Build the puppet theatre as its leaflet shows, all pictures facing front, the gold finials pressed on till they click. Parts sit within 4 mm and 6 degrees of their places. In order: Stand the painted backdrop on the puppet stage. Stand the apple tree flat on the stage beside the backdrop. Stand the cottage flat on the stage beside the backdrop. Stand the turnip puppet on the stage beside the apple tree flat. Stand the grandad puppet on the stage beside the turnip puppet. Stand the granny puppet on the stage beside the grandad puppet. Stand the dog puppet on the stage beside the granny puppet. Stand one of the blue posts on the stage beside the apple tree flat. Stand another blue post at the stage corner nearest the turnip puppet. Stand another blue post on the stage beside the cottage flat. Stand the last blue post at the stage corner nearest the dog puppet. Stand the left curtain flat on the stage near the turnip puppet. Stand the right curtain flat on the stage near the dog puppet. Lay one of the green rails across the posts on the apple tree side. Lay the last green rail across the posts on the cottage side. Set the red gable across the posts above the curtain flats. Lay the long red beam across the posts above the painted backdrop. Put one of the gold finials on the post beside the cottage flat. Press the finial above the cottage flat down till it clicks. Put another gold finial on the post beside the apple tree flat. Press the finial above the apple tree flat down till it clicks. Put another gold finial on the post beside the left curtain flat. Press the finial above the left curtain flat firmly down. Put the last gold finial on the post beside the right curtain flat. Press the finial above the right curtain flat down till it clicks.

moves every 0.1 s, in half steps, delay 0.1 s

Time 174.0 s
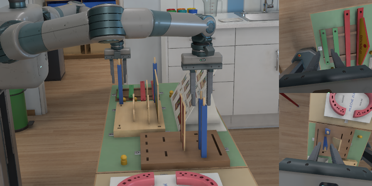C518 R549630593500600500400500499039e476548550 L470657770500600500600500501046e412572830

R497538500
hold
R497502500
hold
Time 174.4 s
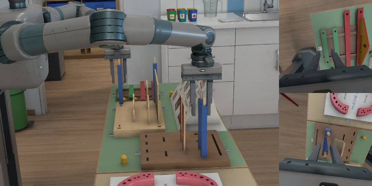C518 R549635593500600500400500499039e477551549 L470656770500600500600500501046e412572830

hold
R499498499500500500461
hold
hold
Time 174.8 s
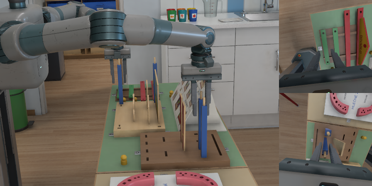C518 R549635593500600500400500499017e477551550 L470656770500600500600500501046e412572830

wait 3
R496472498
R497442497
R497410497
R497392500
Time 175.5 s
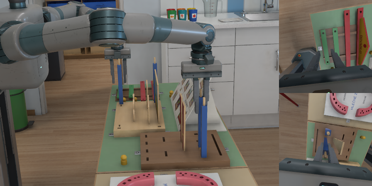C518 R549631593500600500400500499017e476549549 L470657770500600500600500501046e412572830

R497380500
R496374501
R493372507e492440521
R487374515e492438527
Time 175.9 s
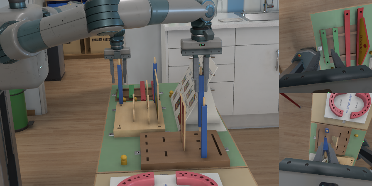C518 R549611593500600501400500499017e474540550 L470656770500600500600500501046e412572830

R475382534e491438528
R463394551
R449416572
R439440587
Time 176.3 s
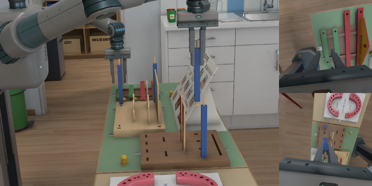C518 R544588600500600500400500499017e471527555 L470656770500600500600500501046e412572830

R432468597
R430486601
R428506602e505480528
R428518602e507482531
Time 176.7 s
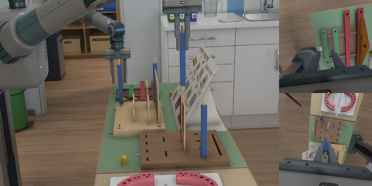C518 R532582617500600500400500499017e471521559 L470657770500600500600500501046e412572830

R432536597e512490533
R435554591
R445576576
R455594564
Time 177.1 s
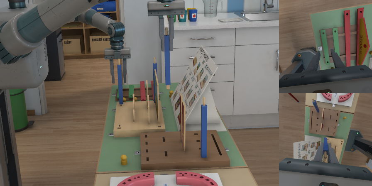C518 R521590635500600500400500499017e473520565 L470657770500600500600500501046e412572830

R469608543
R479616528e531548512
R487618512e529552508
R493614504e527554505
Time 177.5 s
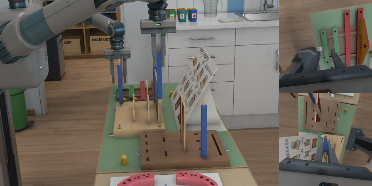C518 R516609643500600500400500499017e479528567 L470656770500600500600500501046e413572830

R496594501e523550504
R499568499e517538503
R499536499
hold
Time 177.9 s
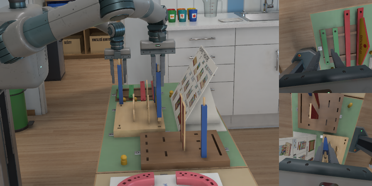C518 R515626643500600500400500499017e482535568 L470656770500600500600500501046e412572830

hold
hold
R497508497
R497518497
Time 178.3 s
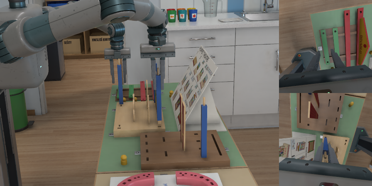C518 R515627643500600500400500499017e482536568 L470657770500600500600500501046e412572830

R497524497
R499524499
R499524499
R499522499
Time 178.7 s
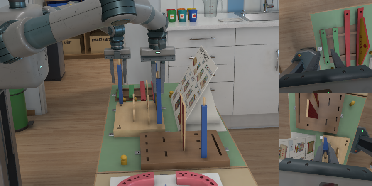C518 R515631643500600500400500499017e483538568 L470657770500600500600500501046e413572830

R499514499
hold
hold
hold
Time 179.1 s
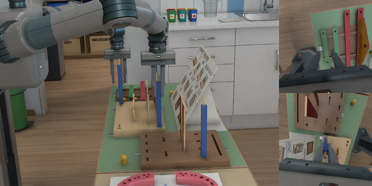C518 R515634643500600500400500499017e483539568 L470657770500600500600500501046e413572830

R499500499501500499519
hold
hold
R497498497
hold
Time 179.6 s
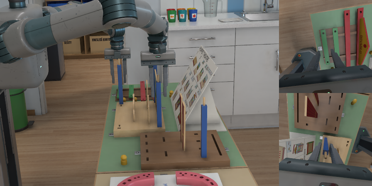C518 R515634643500600501400500499036e483540568 L470657770500600500600500501046e413572830

hold
hold
hold
hold
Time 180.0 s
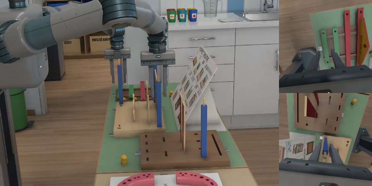C518 R515634643500600501400500499036e483540568 L470657770500600500600500501046e413572830

R499472499
R499446499
R499422499
R497414497e483454502
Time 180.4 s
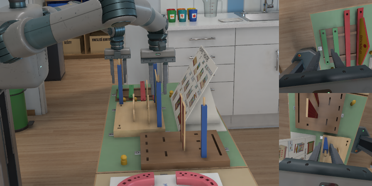C518 R515630643500600501400500499036e483538568 L470657770500600500600500501046e413572830

R497412497
R500412492
R515426464
R532444429
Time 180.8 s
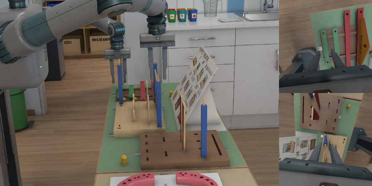C518 R516613642500600501400500499036e478528566 L470657770500600500600500501046e412572830

R546466403
R552480391
R553490387e480516453
R553494387497500500503e482518457
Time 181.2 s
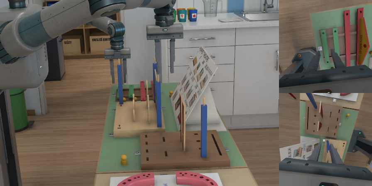C518 R524607626500600501400500499036e473530555 L470656770500600500600500501046e413572830

R553498390e484518463
R553500387e487522466
R553502387e488522470
R553502387e494524476
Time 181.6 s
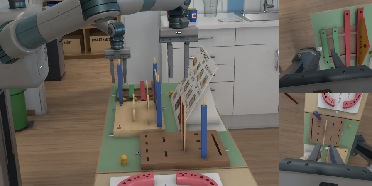C518 R534606606500600501400500499039e470534548 L470656770500600500600500501046e412572830

R553504387e495524480
R553508390e500524486
R549522397
R541538412
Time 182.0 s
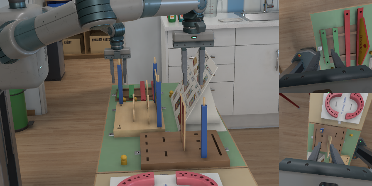C518 R543607589500600501400500499039e469537545 L470656770500600500600500501046e412572830

R526564443
R511584473
R502598493
R497596500
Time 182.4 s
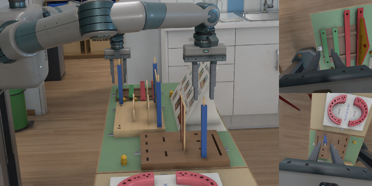C518 R549620577500600500400500499039e471546543 L470656770500600500600500501046e412572830

R499580501
R499560501e510528505
R497534500e507516504
R497514500e504506504
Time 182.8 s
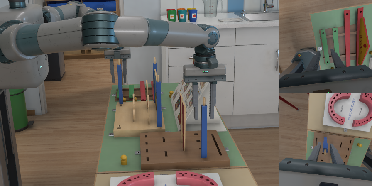C518 R549633577500600500400500499039e472551543 L470656770500600500600500501046e412572830

hold
hold
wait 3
R499498501
hold
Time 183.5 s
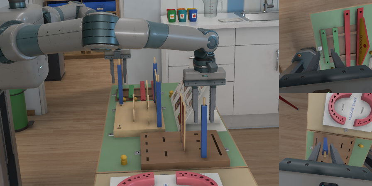C518 R549635577500600500400500499039e472552543 L470656770500600500600500501046e412572830

hold
R499498499
hold
hold
R497498500500500500461
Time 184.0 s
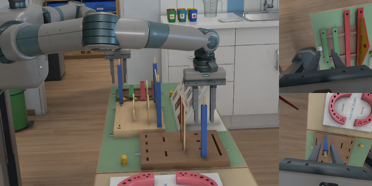C518 R549635577500600500400500499039e472552543 L470656770500600500600500501046e412572830

hold
hold
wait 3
R499472499
R499442499
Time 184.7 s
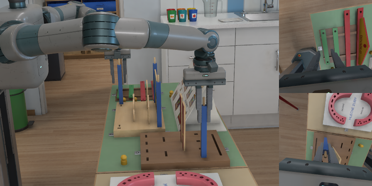C518 R549635578500600500400500499017e472551543 L470656770500600500600500501046e412572830

R499408499
R496390498
R494380500
R491374503e494444517
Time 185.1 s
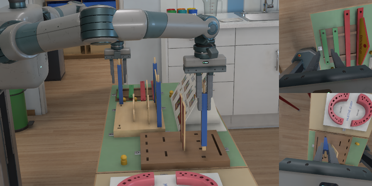C518 R549619577500600500400500499017e470544543 L470656770500600500600500501046e412572830

R487374509e491438519
R480374516
R465380527
R453388538
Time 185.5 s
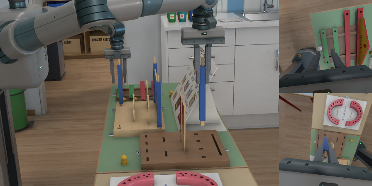C518 R547597579500600500400500499017e468532545 L470656770500600500600500501046e412572830

R436410554
R423434567
R410464576e473466492
R405488580e475474491
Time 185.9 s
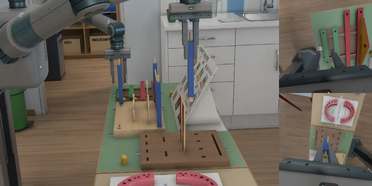C518 R537583588501600500400501499017e464526545 L470656770500600500600500501046e412572830

R404514582e482484492
R407530582e489492494
R408542580e496496498
R409550579
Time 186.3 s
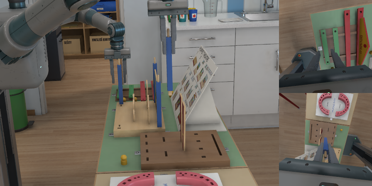C518 R519584604501600499400501499017e459521543 L470656770500600500600500501046e412572830

R409554579
R411556578
R411558578
R412562576e523498528
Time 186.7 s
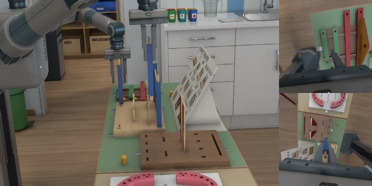C518 R505592617501600499400501499017e460521544 L470656770500600500600500501046e412572830

R414564575e527496538
R415566573e532498544
R417570572e538502552
R421574568
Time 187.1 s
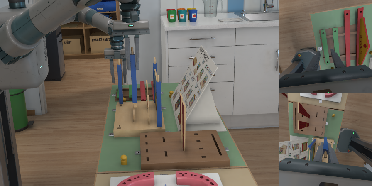C518 R488605632500600499400500499017e466520553 L470657770500600500600500501046e413572830

R429582558
R440586547
R462576530
R480560513e529528525
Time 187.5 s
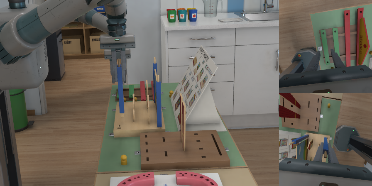C518 R476620642500600499400500499017e475524564 L470657770500600500600500501046e413572830

R491536503
hold
hold
hold
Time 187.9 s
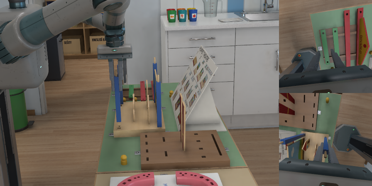C518 R475627643500600500400500499017e477526565 L470656770500600500600500501046e413572830

R499508499
R499518499
R499524499
R499524499
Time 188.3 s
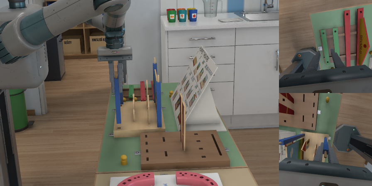C518 R475629643500600500400500499017e478528566 L470657770500600500600500501046e413572830

R499524499
R499524499
hold
R499506499
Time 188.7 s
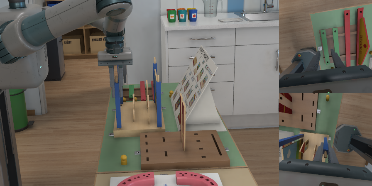C518 R475633643500600500400500499017e479531567 L470657770500600500600500501046e413572830

hold
R499500499501500499500
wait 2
R499500499501500499519
hold
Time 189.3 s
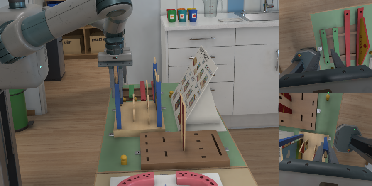C518 R475634644500600500400500499034e479531566 L470657770500600500600500501046e413572830

hold
R497498497
hold
hold
hold
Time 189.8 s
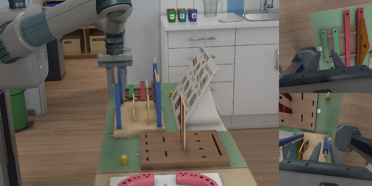C518 R475634643500600500400500499036e479531566 L470657770500600500600500501046e413572830

hold
hold
R499470499
R499442499e479462495
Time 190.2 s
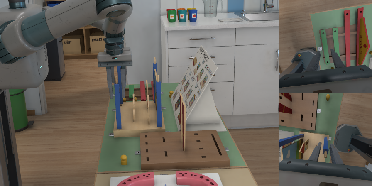C518 R475634643500600500400500499036e479531566 L470657770500600500600500501046e413572830

R499416499e469448490
R497408497e466448488
R500404494e464454482
R509408486499500501503e464462476
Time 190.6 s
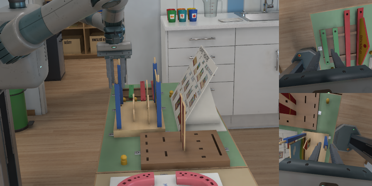C518 R475621643501600500400501499036e474523564 L470656770500600500600500501046e413572830

R535428462e466484458
R564452437e470508438
R586480417e476530430
R595498409500502500503e480540434
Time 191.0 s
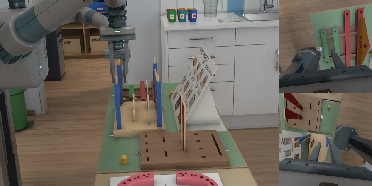C518 R481608638500600500400500499039e468519557 L470657770500600500600500501046e413572830

R597510407e485542443
R595514409e488542451
R595518409e490538460
R595520409500500497503
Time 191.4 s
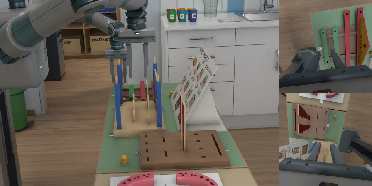C518 R501609620499600501400499500042e464528543 L470656770500600500600500501046e412572830

R597522410
R597524410
R597526410
R594530413499500499504
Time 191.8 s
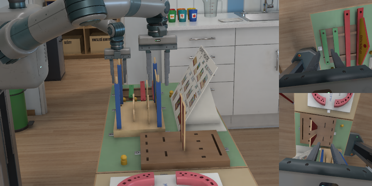C518 R518613604499600501400499500045e464535539 L470656770500600500600500501046e412572830

R583544422e517534503
R567560434
R542580460
R519592482
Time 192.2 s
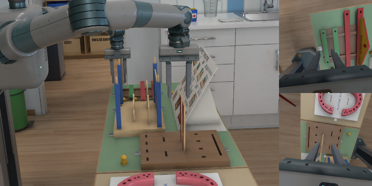C518 R533622591499600501400499500049e466542539 L470657770500600500600500501046e412572830

R504588496
R499570501
R497540500
R497516500
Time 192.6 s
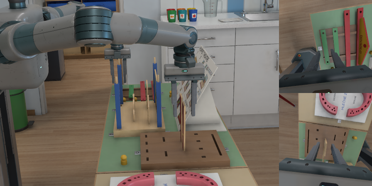C518 R534636590500600501400500500049e468549539 L470656770500600500600500501046e412572830

hold
hold
R499498499500500500460
R499498499500500500460
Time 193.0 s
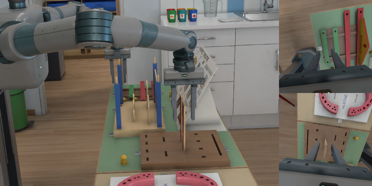C518 R534637590500600500400500500046e468549539 L470656770500600500600500501046e412572830

R497498500500500500469
hold
hold
hold
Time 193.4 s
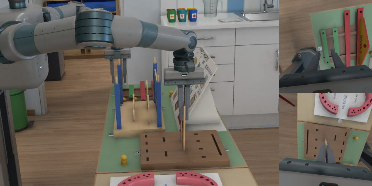C518 R534637590500600500400500500005e468549539 L470656770500600500600500501046e412572830

R499470499
R499440499e496470504
R499408499e491454505
R497390500
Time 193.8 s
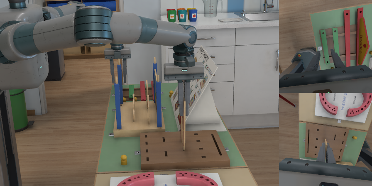C518 R534629590500600500400500500005e467544539 L470656770500600500600500501046e412572830

R497378500
R497372500
R494370508
R487372518e492440524
